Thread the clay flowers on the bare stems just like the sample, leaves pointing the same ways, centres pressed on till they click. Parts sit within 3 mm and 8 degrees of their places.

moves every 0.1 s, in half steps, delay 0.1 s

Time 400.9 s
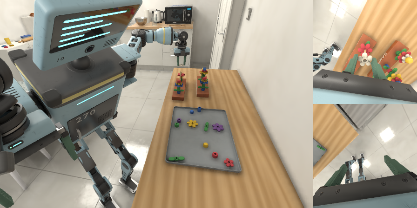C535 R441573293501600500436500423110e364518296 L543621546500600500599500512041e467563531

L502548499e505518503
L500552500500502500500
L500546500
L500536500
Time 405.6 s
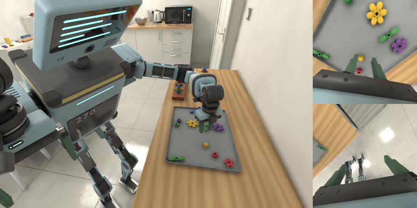C535 R441573293501600500436500423110e364518296 L554646385499600501594500533040e537601457

L503526479
hold
L500500500500500500500
hold
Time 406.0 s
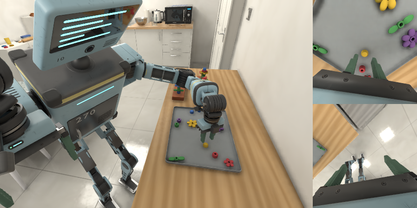C535 R441573293501600500436500423110e364518296 L555650380500600500594500533040e536603455

L500504500
L501530502
L501554502
L500550500
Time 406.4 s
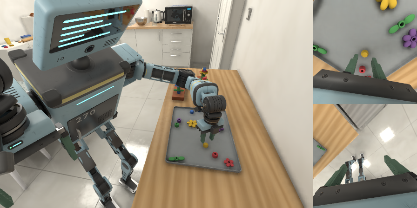C535 R441573293501600500436500423110e364519296 L555654381500600500594500533040e536605455

L500532500
L500514500
hold
hold
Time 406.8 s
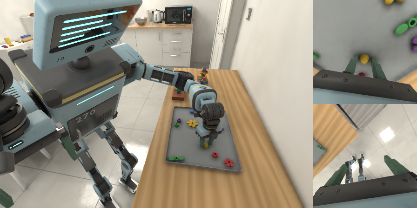C535 R441573293501600500436500423110e364518296 L555660381500600500594500533040e535607455

L500500500500500500483
hold
hold
hold
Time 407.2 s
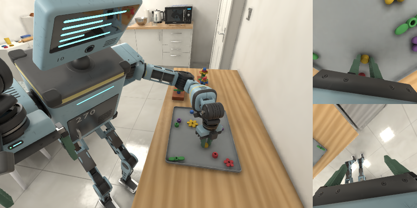C535 R441573293501600500436500423110e364518296 L555660381500600500594500533025e535607455

hold
L500500500500500500496
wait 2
L499466504500500500508
L498434515
L499422542
L494432572
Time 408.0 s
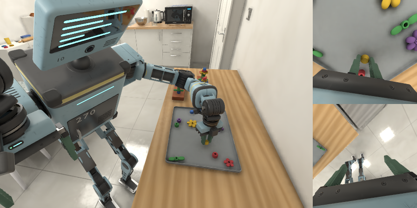C535 R441573293501600500436500423110e364518296 L555651383500600500594500533026e536602459

L494448595
L493464605
L491474608
L492476610
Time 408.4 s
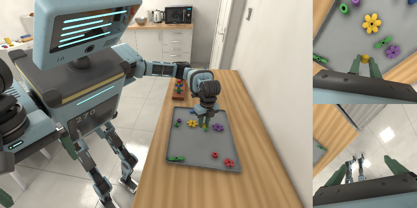C535 R441573293501600500436500423110e364519296 L553641403500600500594500533026e532596480

L492476610
L491478608
L492476610500502500500
L492476610
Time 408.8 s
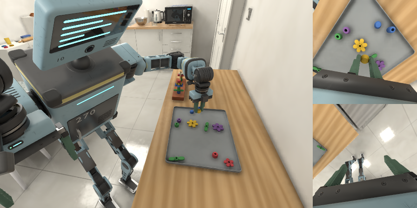C535 R441573293501600500436500423110e364519296 L552636426500600500594500533026e522585501

L491476608
L493476607
L493478607e419444563
L492478610
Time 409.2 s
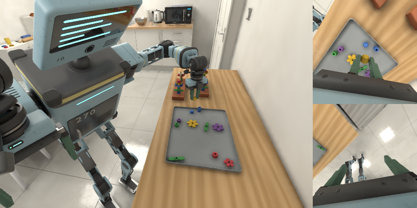C535 R441573293501600500436500423110e364518296 L550630450500600500595500532026e506572516

L492476610
L494476609
L493476607
L493478607
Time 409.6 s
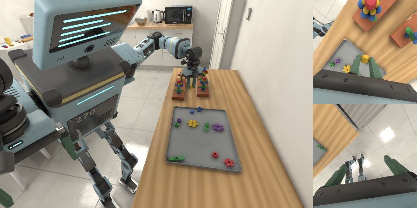C535 R441573293501600500436500423110e364518296 L548625473500600500595500532026e488562525

L492476610e431482520
L492476610500502500500
L491476608
L494476609
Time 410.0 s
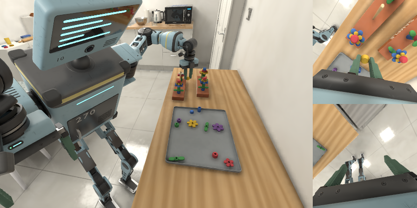C535 R441573293501600500436500423110e364518296 L547620497500600499595500531026e475558528

L494478609
L494478609e472502505
L492476610
L492478610
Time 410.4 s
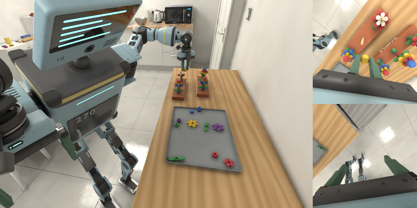C535 R441573293501600500436500423110e364518296 L545615520500600499595500531026e468558529

L492488610
L493502601502502499500
L497522573
L499536542
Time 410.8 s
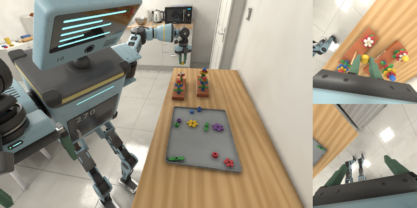C535 R441573293501600500436500423110e364518296 L543614543500600499595500531026e468559529

L500528516
L499510504
hold
hold
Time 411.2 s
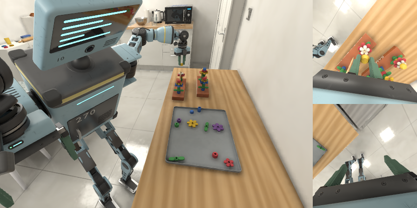C535 R441573293501600500436500423110e364518296 L543618546500600500595500531026e468560530

L502518499500500500509e501512502
L502538499e501518504
L502550499e503518503
L500552500e503516503
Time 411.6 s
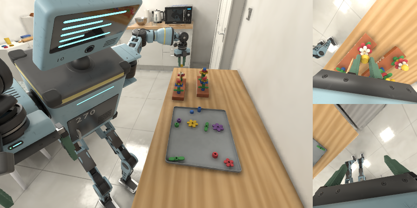C535 R441573293501600500436500423110e364518296 L543623546500600500595500531026e468562530

L499544498
L500532500
L500522500
L500514500
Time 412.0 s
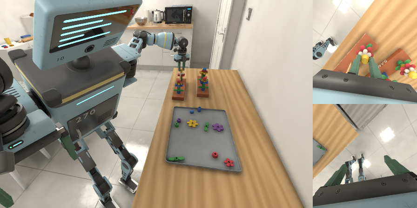C535 R441573293501600500436500423110e364518296 L543633546500600500595500531026e469565531

L500506500
hold
hold
hold
L500504500500500500490
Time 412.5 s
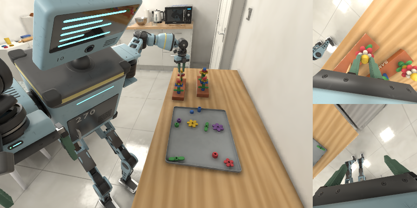C535 R441573293501600500436500423110e364518296 L543633546500600500595500530026e469565531

L500506500
L500512500
L500520500
L500520500
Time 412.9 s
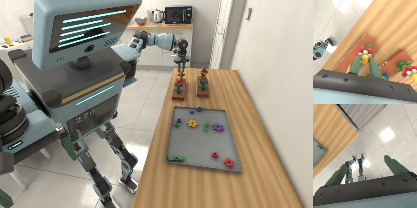C535 R441573293501600500436500423110e364518296 L543634546500600500595500531025e469565531

hold
L501514502
L501508502
L501506502
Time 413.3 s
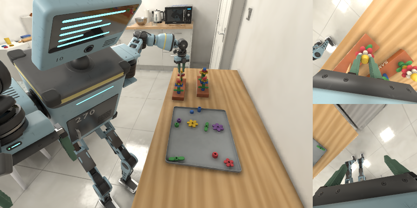C535 R441573292501600500436500423110e364518296 L543634546500600500595500531025e469565531

hold
hold
L501502502501500502509
L501496502
L501494502
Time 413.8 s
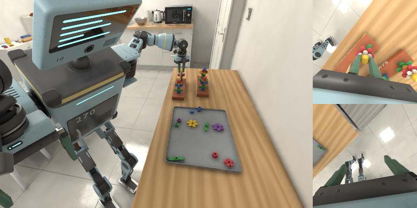C535 R441573293501600500436500423110e364518296 L543634546499600500595501531026e469565531

L501492502499500498509
L501490502
L501492502502500499509
hold
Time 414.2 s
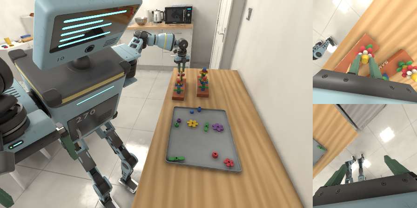C535 R441573293501600500436500423110e364518296 L543633546500600500595500531026e469564531

L500496500500500500500
hold
L500498500500500500512
hold
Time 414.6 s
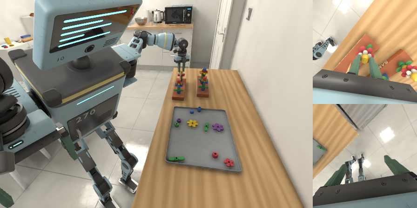C535 R441573293501600500436500423110e364518296 L543633546500600500595500531033e469564531

hold
hold
L500470500498502499500e492498500
L499436498493504498500e487492499
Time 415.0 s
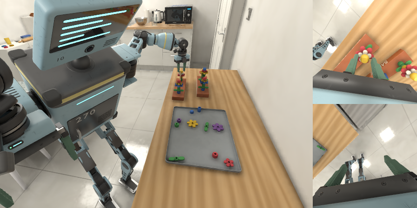C535 R441573293501600500436500423110e364518296 L543630546500600499595500530038e469564531

L500412494491504496500e491484498
L504408482489504497497e497480497
L509426454489506497500e501486498
L516458426487508497500
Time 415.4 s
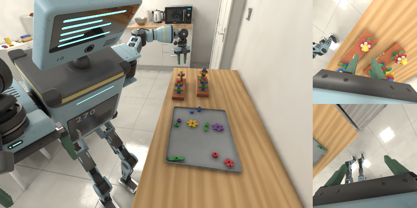C535 R441573293501600500436500423110e364518296 L544613541503600492596500527035e467561530

L519496408487508497500
L520522404489506499500
L520536402489506499500
L520538402489506497500
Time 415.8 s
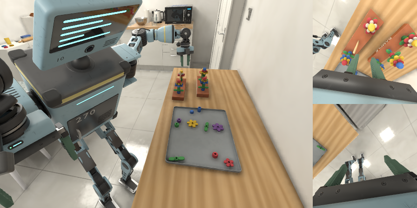C535 R441573293501600500436500423110e364518296 L548615521503599484598500522035e469562530

L518538402489504497500e521520501
L518538402489504499500e527522499
L518538404491506498500e532520498
L520540404491506498500
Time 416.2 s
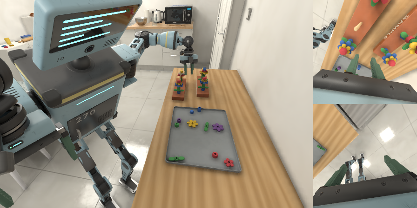C535 R441573293501600500436500423110e364518296 L553624498504597476598500517035e475566530

L521538406489504499500
L519538406489504499500
L518538404489506499500
L520538402489506499500
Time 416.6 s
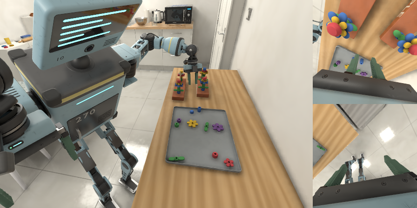C535 R441573293501600500436500423110e364518296 L557633477504595468599500514035e484568527

L520538404491506498500e551522482
L518540404491506498500e556524477
L519542408489504499500e555524475
L517546415489504499500
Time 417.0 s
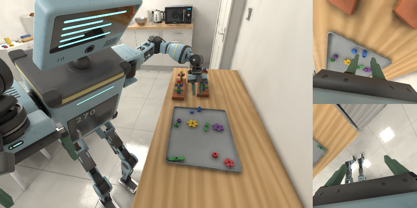C535 R441573293501600500436500423110e364519296 L560641459503593463599501510035e496573522

L514546436491504498500
L507542463493504498500
L504524482
hold
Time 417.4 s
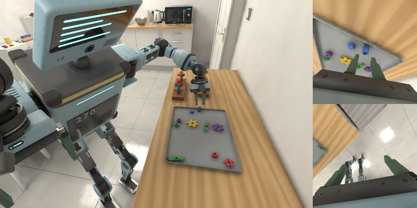C535 R441573293501600500436500423110e364518296 L562649449503591458600500507035e503576519

hold
hold
L499522502
L497542503
L496544501
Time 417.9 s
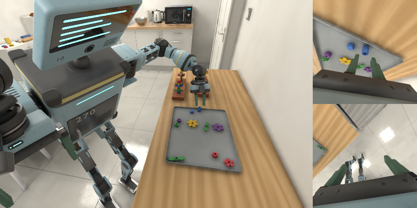C535 R441573293501600500436500423110e364518296 L562652450503591458600500507035e504576518

L500528500
L500514500
hold
hold
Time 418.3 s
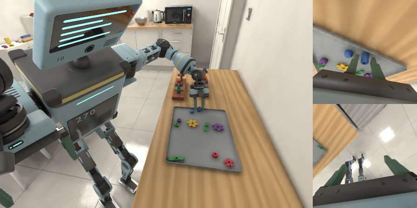C535 R441573293501600500436500423110e364518296 L562657450503591458600500507035e505577517

L500500500500500500484
hold
hold
L500500500500500500495
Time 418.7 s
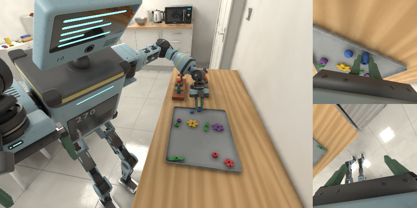C535 R441573293501600500436500423110e364518296 L562657450503591458600500507022e505577517

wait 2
L501470502500494500508
L499438504500486500500
L493418512500476500500
L488414524501470502500e451486527
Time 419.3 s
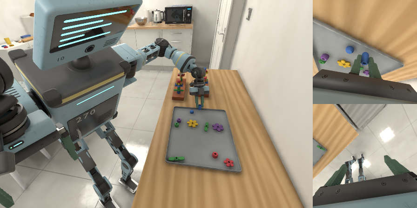C535 R441573293501600500436500423110e364518296 L561649450506591458599500514022e500574520

L483418544501466502500
L476430560498466501500
L470444576500468500500
L467456585500470500500
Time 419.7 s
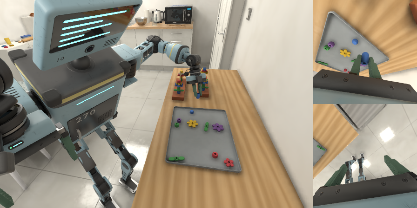C535 R441573293501600500436500423110e364518296 L557632461516591461592500539022e484569528

L465466588500472500500
L464468590500472500500e409486516
L464468590501472502500
L464468590501472502500
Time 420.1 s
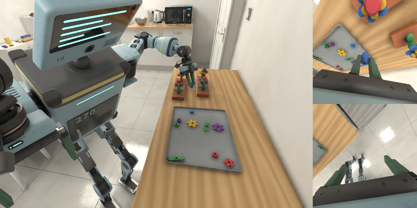C535 R441573293501600500436500423110e364519296 L550624480525591466582500557022e464565531

L466466590500472500500
L464468590500472500500e423492498
L464468592500472500500e428496494
L466470590500474500500e438494492
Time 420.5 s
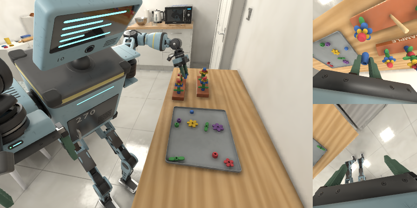C535 R441573293501600500436500423110e364518296 L542617499531591471568500573022e448563531

L471474578500476500500e448502493
L475480562500478500500e468550502
L478486558501480502500e482602509
L482498550501482502500e491614506
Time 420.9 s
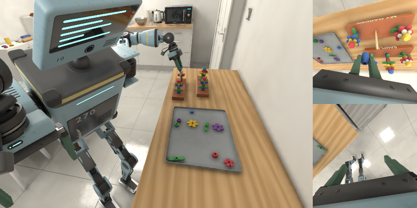C535 R441573293501600500436500423110e364518296 L536612515536590477554500584022e439573531

L485508539500482500500e500598500
L493510520e501562498
L497504505e504520499
Le500502500
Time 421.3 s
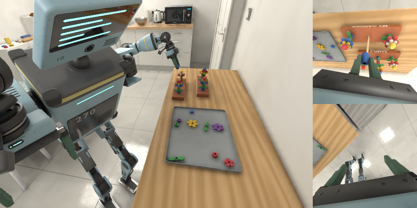C535 R441573293501600500436500423110e364519296 L533613522538590480546500589022e439587531

hold
L502502499500498500509
L516502500
L531506498
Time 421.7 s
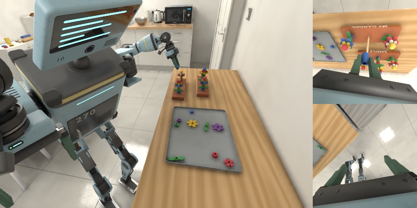C535 R441573293501600500436500423110e364519296 L534613522538591481545500589022e440587531

L531510498
L518514499
L506518498
L502528499e498514499
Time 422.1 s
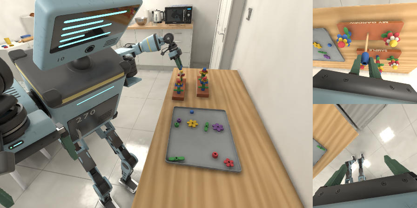C535 R441573293501600500436500423110e364519296 L539615522538591481545500589022e444587532

L500554500e495528497
L500580500e488534493
L500594500e490536492
L500594500e490534492
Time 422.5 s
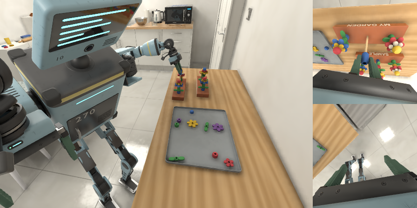C535 R441573293501600500436500423110e364519296 L539629521538591481545500589023e442593530

L501594502e496532493
L500590500e498524494
L500562500e498504499
L501528502500500500511e499488502
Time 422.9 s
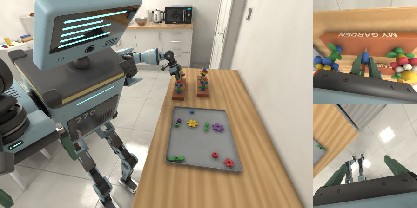C535 R441573293501600500436500423110e364518296 L539648521538591480545500589021e441598529

hold
L500502500
hold
hold
hold
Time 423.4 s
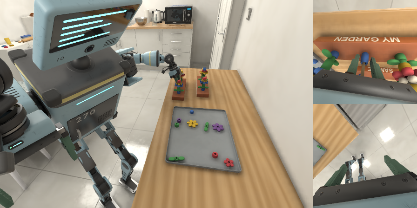C535 R441573293501600500436500423110e364518296 L539650522538591480545500589032e441596530

L500468500
L500434500
L498410501e500468506
Re498500501 L499400498e503468505
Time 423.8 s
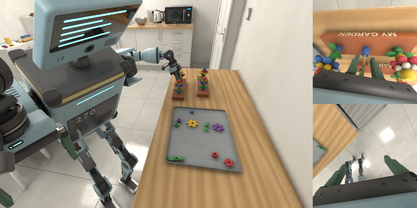C535 R441573293501600500436500423110e364518296 L539638522538591481545500589032e441592530

L501396496e510466506
L503402487500500500540e516462506
L511426456500500500540e518472506
L519458425500500500540e533478506
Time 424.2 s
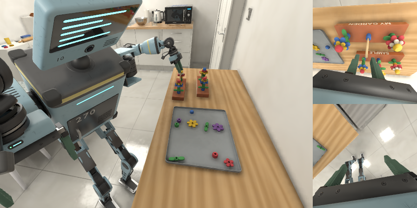C535 R441573293501600500436500423110e364518296 L540617515538591481545500589055e444584532

L525492407500498500540e535486505
L525512400500498500527e538490504
L523524399e549498504
L525524398e559498503
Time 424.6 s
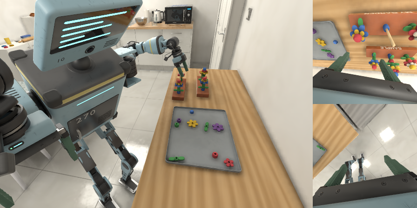C535 R441572293501600500436500423110e364519296 L546619494538591481544500590089e453582533

L525526400500498500500
L524528401
L525526398e581494493
L525524398e588498487
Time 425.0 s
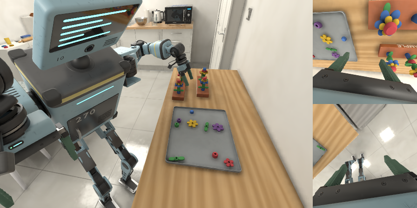C535 R441573293501600500436500423110e364518296 L550624475538591482544500590089e469580532

L525524400e594498479
L524526401500498500500e595498475
L524526401
L525526400
